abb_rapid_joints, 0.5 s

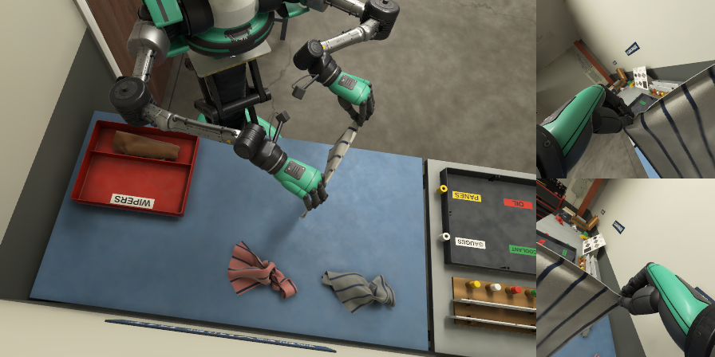R joints 100 35 -81 78 78 -38 16, 676 -51 1253, 42 28 -86, 72 48 51, 0, tips 15 40 125, 19 51 126, 4 49 125, -13 47 122, -28 49 109. L joints 99 35 -76 111 29 -115 85, 537 155 1254, 42 28 -86, -71 -49 -51, 0, tips 16 -44 125, 23 -51 126, 4 -49 127, -12 -47 121, -27 -49 109. Torso joints 328. Base. Camera 848 -331 2083, -29 21 -93, 43 90 7
T_ROB_R: MoveAbsJ [99.9,35.2,-80.9,78.1,77.9,-38.0,15.7], vmax, fine, tool0;
T_ROB_R: g_MoveTo 0.0;
T_ROB_R: Set_thumb [15.4,39.9,124.9];
T_ROB_R: Set_index [19.3,50.9,125.6];
T_ROB_R: Set_middle [4.2,49.0,125.4];
T_ROB_R: Set_ring [-12.6,46.6,121.7];
T_ROB_R: Set_little [-28.0,49.2,109.4];
T_ROB_L: MoveAbsJ [98.6,35.3,-76.1,111.4,29.5,-115.3,85.0], vmax, fine, tool0;
T_ROB_L: g_MoveTo 0.0;
T_ROB_L: Set_thumb [16.1,-43.9,124.8];
T_ROB_L: Set_index [23.2,-51.2,125.7];
T_ROB_L: Set_middle [3.9,-49.1,126.9];
T_ROB_L: Set_ring [-12.5,-46.9,121.5];
T_ROB_L: Set_little [-27.2,-48.7,109.3];
Set_torso [328.0];
Set_base [0.0,0.0,0.0];

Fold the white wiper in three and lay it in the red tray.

T_ROB_R: MoveAbsJ [101.0,32.5,-79.9,74.1,79.6,-39.4,13.7], vmax, fine, tool0;
T_ROB_R: Set_thumb [17.5,62.4,115.6];
T_ROB_R: Set_index [19.4,37.6,120.3];
T_ROB_R: Set_middle [4.8,43.2,122.3];
T_ROB_R: Set_ring [-12.6,47.3,121.7];
T_ROB_R: Set_little [-27.9,49.4,109.3];
T_ROB_L: MoveAbsJ [98.4,35.9,-76.1,110.2,29.1,-113.8,84.2], vmax, fine, tool0;
T_ROB_L: Set_thumb [17.8,-64.9,115.7];
T_ROB_L: Set_index [20.5,-40.7,121.0];
T_ROB_L: Set_middle [4.7,-40.9,122.6];
T_ROB_L: Set_ring [-12.5,-46.8,121.5];
T_ROB_L: Set_little [-27.1,-48.7,109.3];
Set_base [-0.1,0.0,0.0];
